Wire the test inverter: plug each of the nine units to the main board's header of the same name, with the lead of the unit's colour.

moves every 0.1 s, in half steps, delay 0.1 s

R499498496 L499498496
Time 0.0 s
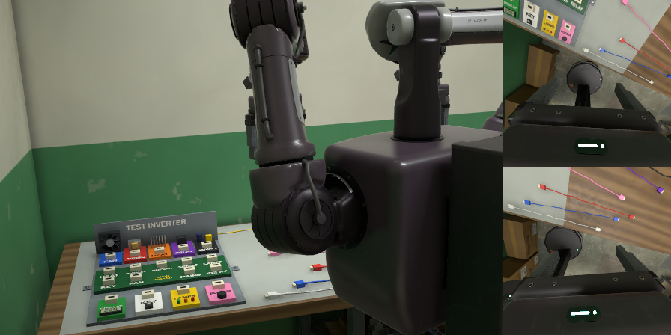C513 R600563576500600499585501553110e645498514 L511561545500600500584500553110e506490458

R499496496 L499496496
R500488497e498488504 L500488497e501490504
R500476497e498478504 L500478497e499478506
R499468496e498468504 L499468496e499470506
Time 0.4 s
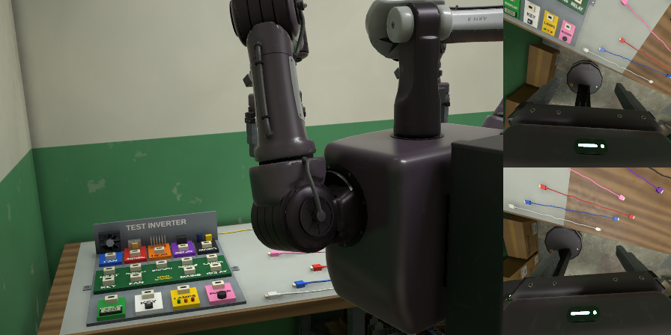C513 R600561576500600499585501553110e645497514 L511559545500600500584500553110e506489458

R499460496e497462502 L499462496e501464504
R499450496e493456501 L499452496e502460503
R500446497e490454500 L499448496e505460503
R499452498e494458502 L500452497e504460505
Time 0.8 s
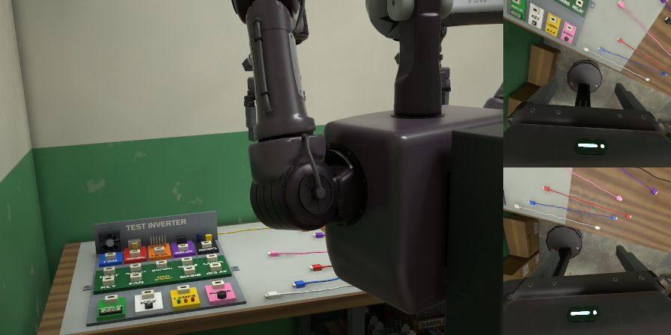C513 R600551576500600499585501553110e644489514 L511549545500600500584500554110e506481458

R498460497e498460504 L499458498e499462506
R499460496e498460504 L499460498e499462506
R500458497e498460504 L499460496e500462503
R500460497e498460504 L499462496e500462503
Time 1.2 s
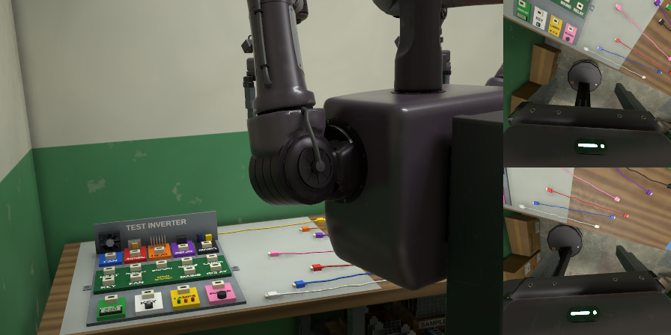C513 R600542576500600499585501553110e644479514 L511540546500600500584500553110e507472458

R499460496e498460504 L499460496e501462504
R499460496e498460504 L499460496e499462506
R499460496e498460504 L499460496e499462506
R499458496e498460504 L500458497e501462504
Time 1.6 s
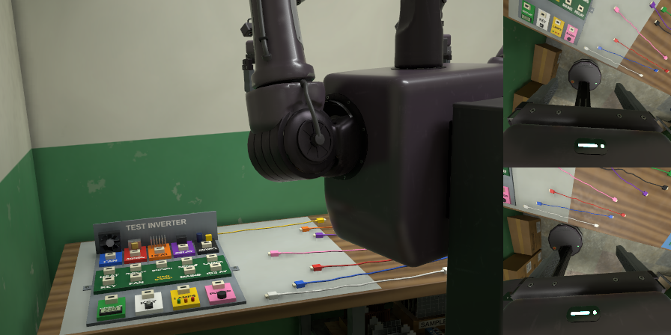C513 R600533576500600499585501553110e644470513 L511531545500600500584500554110e507463458

R499460496e498460504 L500460497e501462504
R500460497e498460504 L499462496e499462506
R500458497e495460504 L499458496e499462506
R498458497e497460505 L499458496e501462504
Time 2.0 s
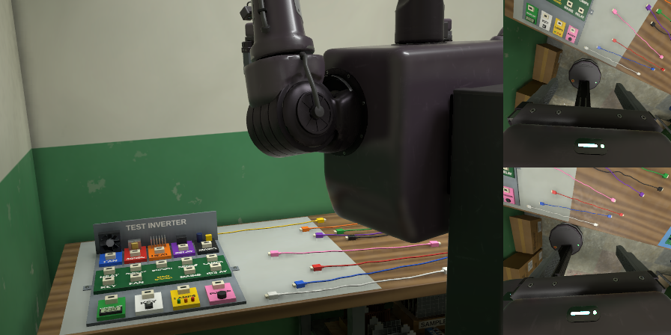C513 R600524576500600499585501553110e644462513 L511522545500600500584500554110e506454458

R498460497e498460504 L499460496e501462504
R499460496e498460504 L498460497e501462504
R499458496e497460502 L499460496e499462506
R499460496e498460504 L499462496e499462506
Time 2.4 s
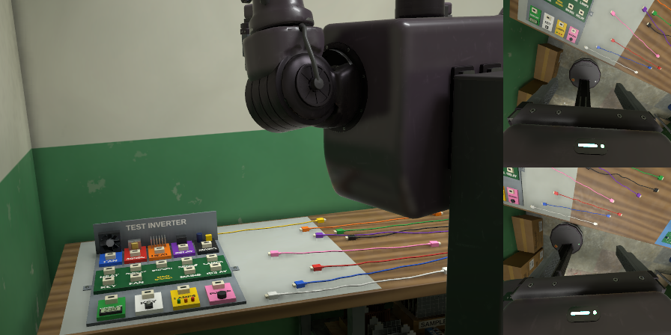C513 R600515576500600499585501553110e644453514 L511513545500600500585500553110e507445458

R499466496e502464506 L499468496e498462507
R499476496e506470508 L499476496e496468508
R500488497e502484506 L500488497e498484507
L500496497
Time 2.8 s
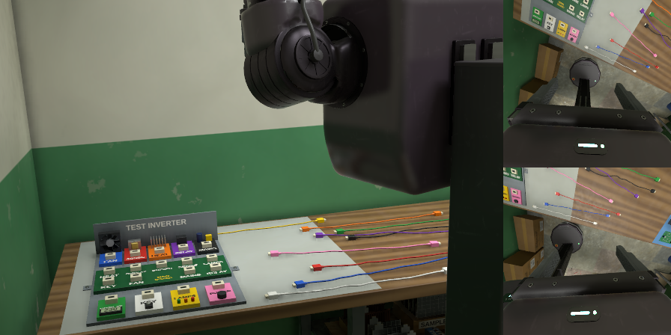C513 R600509576500600499585501553110e645445514 L511507545500600500584500554110e506436458

hold
hold
hold
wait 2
L499500496500496500500
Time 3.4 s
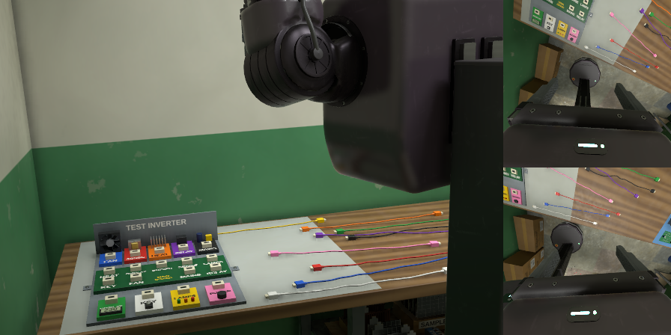C513 R600509576500600499585501553110e645444514 L511507545500600500584500553110e506436458

L498504497500492500500
L499506498502490499500
L499508498502486499500
L498512497500482497500
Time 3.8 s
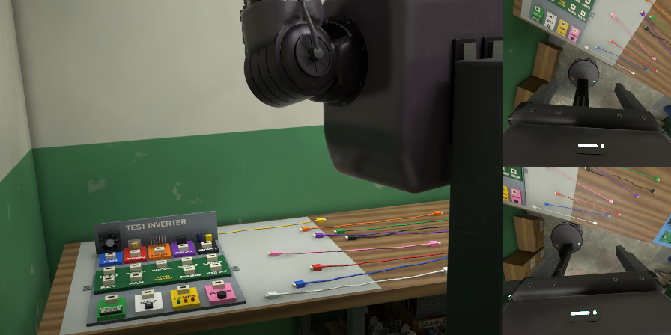C513 R600509576500600499585501553110e645444514 L511508546500600500582500558110e505436459

L498514497500480497500
L499516498499476498500
L499520498499472498500e491504512
L499522498500468497500e489504509
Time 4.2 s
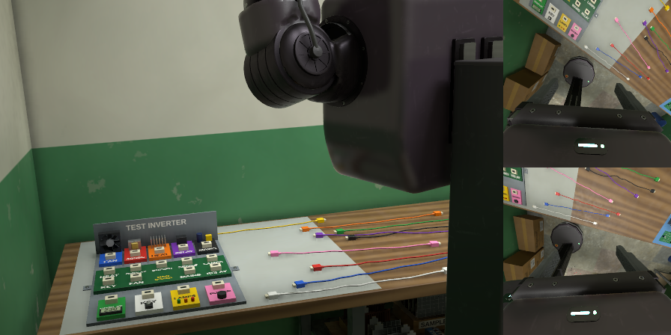C513 R600509576500600499585501553110e645444514 L510511546502600500571499570110e502437460

L498524497500464497500
L499526496500462497500
L499528496499460498500
L498530497498458497500e482510516
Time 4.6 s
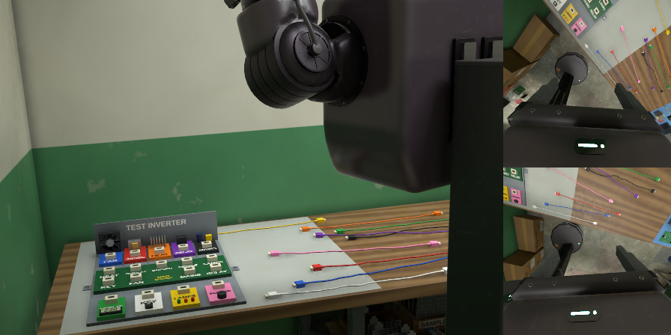C513 R600509576500600499585501553110e645444514 L510517546504600500550498587110e498438462

R499498496 L500532497499454496500e481512515
L499532496498450497500e476514514
L498534494498448497500e475514517
L499536493498446497500e474516515
